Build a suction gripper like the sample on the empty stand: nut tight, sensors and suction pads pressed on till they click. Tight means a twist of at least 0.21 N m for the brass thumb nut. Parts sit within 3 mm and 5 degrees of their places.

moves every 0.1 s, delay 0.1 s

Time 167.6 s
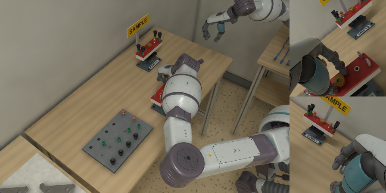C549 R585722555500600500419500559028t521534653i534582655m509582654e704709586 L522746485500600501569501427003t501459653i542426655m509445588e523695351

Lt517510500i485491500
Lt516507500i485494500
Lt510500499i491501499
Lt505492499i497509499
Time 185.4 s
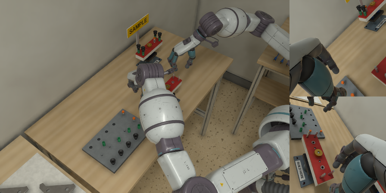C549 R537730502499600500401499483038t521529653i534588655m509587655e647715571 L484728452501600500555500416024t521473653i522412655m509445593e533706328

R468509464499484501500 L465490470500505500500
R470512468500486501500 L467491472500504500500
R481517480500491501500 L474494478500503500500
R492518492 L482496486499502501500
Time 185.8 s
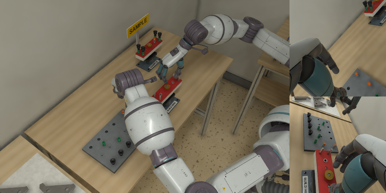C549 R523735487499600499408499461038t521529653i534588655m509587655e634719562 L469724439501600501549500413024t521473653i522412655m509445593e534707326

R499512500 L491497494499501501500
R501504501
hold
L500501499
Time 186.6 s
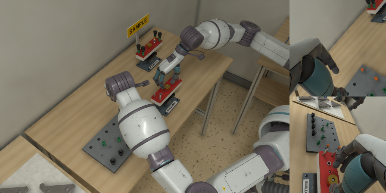C549 R522739486498600499408498460038t521529653i534588655m509587655e634722562 L465723437501600500548500412024t521473653i522412655m509445593e534707326

R501515501e504507503 L500500500
R500511500e503504502
R500505500e501502501
Re501501501
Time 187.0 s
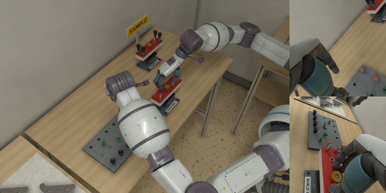C549 R523745487498600499409498460038t521529653i534588655m509587655e635724563 L465723437501600500548500412024t521473653i522412655m509445593e534707326

hold
hold
R500500500t501504501i500495500m500496500
R500499500t501505501i500493500m500495500
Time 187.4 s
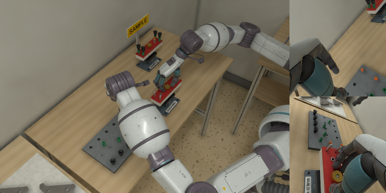C549 R523745487499600499409498460036t521530653i534587655m509586655e635724563 L465723437501600500548500412024t521473653i522412655m509445593e534707326

Rt501505500m500495500
Rt500506500i500493500m500495500
Rt500506500i500493500m500495500
Rt500505500i499493500m500495500
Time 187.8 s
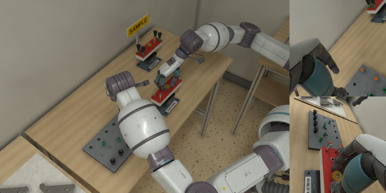C549 R523745487498600499409498460023t521536654i534578655m509580655e635724563 L465723437501600500548500412024t521473653i522412655m509445593e534707326

Rt500502499i499497499m500499500
R500500500500505500500t501513496i498492497m499495497
R500500500500511500500t502525492i498487495m499490495
R500500500500513500500t504533488i497483494m499486494
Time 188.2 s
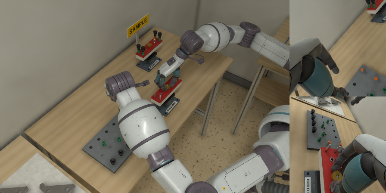C549 R523745486499600499406498467020t521537653i534577655m509578654e635723563 L465723437501600500548500412024t521473653i522412655m509445593e534707326

R500499500500513500500
R500499500500513501500
R499499500500512501500m499486494
R499499500500508500500t508531489
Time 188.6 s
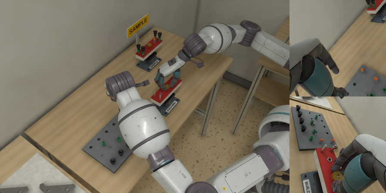C549 R523745486498600499401498485018t517538653i534575655m509579654e635722563 L465723437501600500548500412024t521473653i522412655m509445593e534707326

hold
hold
R500499500501505500500t510532489e499493499
R500499500501509500500
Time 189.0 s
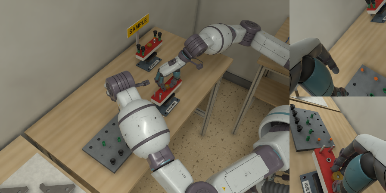C549 R523745486498600499401498490018t517538653i534575655m509579654e634720562 L465723437501600500548500412024t521473653i522412655m509445593e534707326

R500499499500511500500
R500499499500511500500t511532489
R500499500500507500500
hold
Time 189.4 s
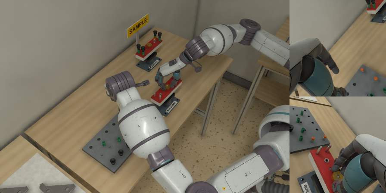C549 R523745486498600499400498503018t517538653i534575655m509579654e633719561 L465723437501600500548500412024t521473653i522412655m509445593e534707326

hold
Rt512532488
hold
hold
R500498500
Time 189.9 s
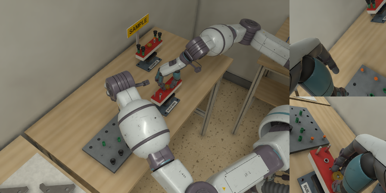C549 R523745486498600499400498503018t518538653i534575655m509579654e633719561 L465723437501600500548500412024t521473653i522412655m509445593e534707326

hold
Rt513532488i497484494
hold
hold
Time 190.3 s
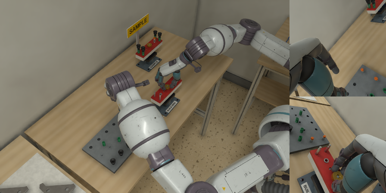C549 R523745486498600499400498503018t519538653i534575655m509578654e633719561 L465723437501600500548500412024t521473653i522412655m509445593e534707326

R500498499500508500500
R500499499500515500500e494491495
R500499499500511500500
hold
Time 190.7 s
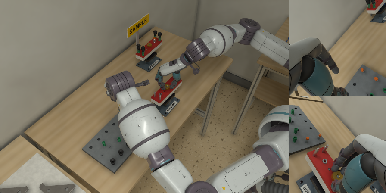C549 R523745486498600499401498516018t519538653i534575655m509579654e632717560 L465723437501600500548500412024t521473653i522412655m509445593e534707326

hold
hold
R500499499501508500500
R500499499500513500500
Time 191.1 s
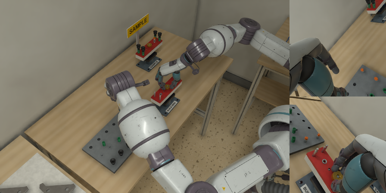C549 R523745486498600500402498520018t519538653i534575655m509579654e631716559 L465723437501600500548500412024t521473653i522412655m509445593e534707326

R500499499500510500500
hold
hold
R501499499500505500500t513532488m499484493
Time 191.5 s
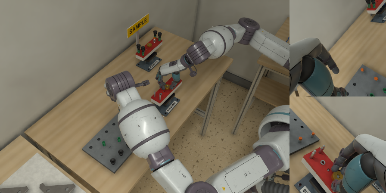C549 R523745486498600500404498528018t519538653i534575655m509579654e630715558 L465723437501600500548500412024t521473653i522412655m509445593e534707326

R501498499500508500500
R500498499500506500500
hold
R501499501t506530489
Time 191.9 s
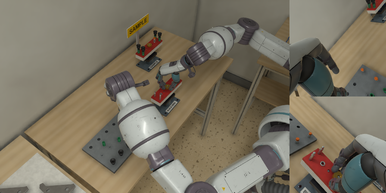C549 R522745485498600500406498534015t529541653i533574654m508579654e629715557 L465723437501600500548500412024t521473653i522412655m509445593e534707326

Rt500527490m500483493
Rt491517493m500488495
Ri499491497
Ri499490497m500490496
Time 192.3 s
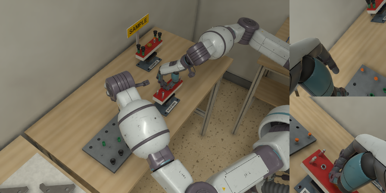C549 R522744485498600500406498535000t533554649i532569653m508572652e629714557 L465723437501600500548500412024t521473653i522412655m509445593e534707326

R501500500500500500500t492516493i499489496m500490496
Rt492517493i499488496m500489496
hold
R501501501i498487496m500489496
Rt496517493
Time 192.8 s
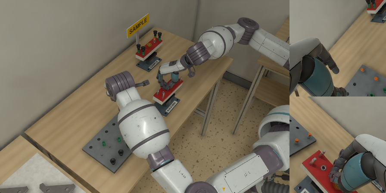C549 R522744485497600500406498534000t533554650i533568654m509570653e628714557 L465723437501600500548500412024t521473653i522412655m509445593e534707326

Rt495511495i498491497m500493497
Rt491494501i500505500m500505500
Rt489477503i501512501m500514501
Rt488473504i501518502m500514502
Rt488470504i501516502m500513502
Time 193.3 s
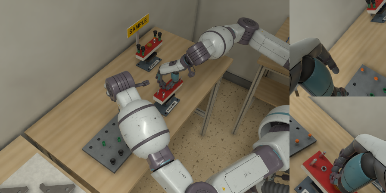C549 R522743485497600500406498534018t527540652i533577654m509581654e628714557 L465723436501600500548500412024t521473653i522412655m509445593e534707326

Rt490478501i500515501m500506501
Rt498495500i500505500
R500500500t501504500i500500499
Rt503507500i500497499
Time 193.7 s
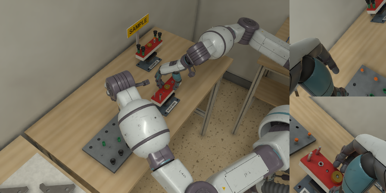C549 R522744486498600500406498535044t520524653i534589655m509587655e629715557 L465723437501600500548500412024t521473653i522412655m509445593e534707326

hold
Rt501502500i500499500
hold
hold
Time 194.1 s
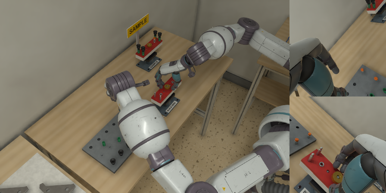C549 R522744485498600500406498535038t521528653i534587654m509587655e629714557 L465723437501600500548500412024t521473653i522412655m509445593e534707326

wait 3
R500501500
R500501500500501500500
hold
hold
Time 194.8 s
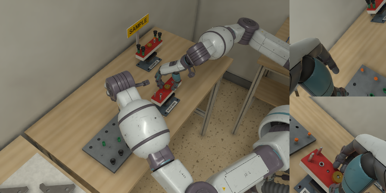C549 R522744485498600500406498535038t521528653i534587654m509587655e628715557 L465723437501600500548500412024t521473653i522412655m509445593e534707326

Rt500499500i500501500m500501500
R501501500
Rm500501500
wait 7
R500497500
R500489500
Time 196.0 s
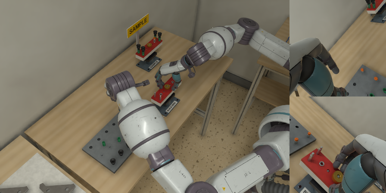C549 R523744485498600500406498535040t521528653i534588654m509588655e629715557 L465723437501600500548500412024t521473653i522412655m509445593e534707326

R500483500501498500500
R500484501501492500500
R500489501500487499500
R500495502500484499500
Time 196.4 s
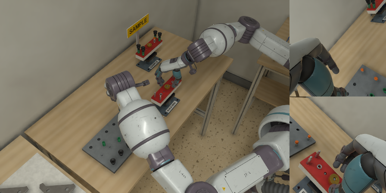C549 R523738486498600501404498528040t521528653i534588654m509588655e630712558 L465723436501600500548500412024t521473653i522412655m509445593e534707326

R500498501499483500500e509505508
R500500501499483500500
R500500501500484500500
R500501501500484500500
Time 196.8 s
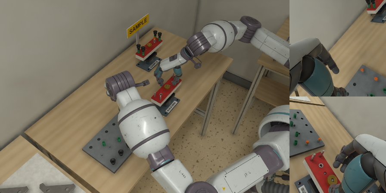C549 R523737486499600500400499503040t521528653i534588654m509588655e632715560 L465723437501600500548500412024t521473653i522412655m509445593e534707326

R500501501499483500500
R500502502499484500500
R500504501500486500500
R500508501500491500500
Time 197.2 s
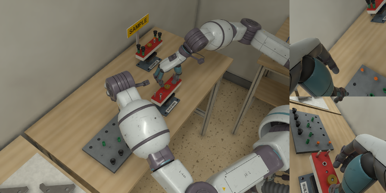C549 R523738487498600500402498479040t521528653i534588654m509588655e634719562 L465723437501600500548500412024t521473653i522412655m509445593e534707326

R500511500500496500500
R500508500
R500502500500499500500
hold
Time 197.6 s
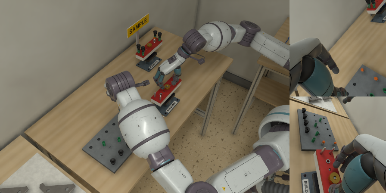C549 R523741487498600500404498473040t521528653i534588654m509588655e634722562 L465723437501600500548500412024t521473653i522412655m509445593e534707326

hold
hold
R500505500499501500500t500501500m500499500
R499509500t500505499i500498500m500498499e501504501
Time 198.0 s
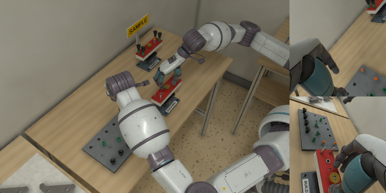C549 R523742487498600500404498473040t521528653i534588654m509588655e634723562 L465723437501600500548500412024t521473653i522412655m509445593e534707326

R499510500499500500500t500501500i500499500m500499500e501504501
R500507500e503503502
R500505500
hold
